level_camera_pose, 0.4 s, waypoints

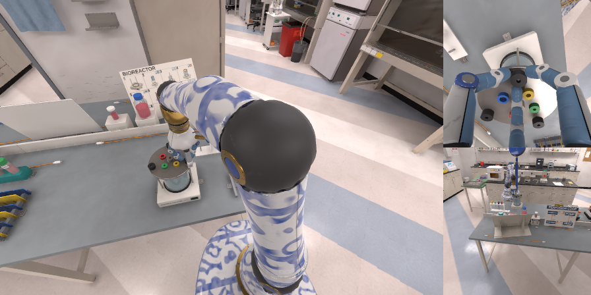R -122 487 385, 0 100 0, -61 0 -79, 27, tips 0 -19 145, 20 10 146, -20 11 147. Base. Head -12 48. Camera 691, 0 74 67, 100 0 0
R470622346500600500439500421027t500500500i500500500m500500500 B500500500 E500500

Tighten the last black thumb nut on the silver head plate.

R469621346500600500439500421020t500502501i496499500m505498500
